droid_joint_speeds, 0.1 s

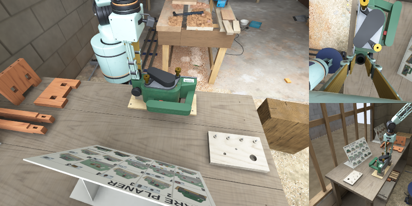R joints 58 19 117 0 44 122, 358 -522 179, 0 0 -100, 0 -100 0, 37. Torso joints 18. Camera 535 -1018 582, -13 62 -77, 99 16 -4

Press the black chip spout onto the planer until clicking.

[0.00, 0.01, 0.02, 0.00, -0.03, 0.00, 0.84, 0.000]
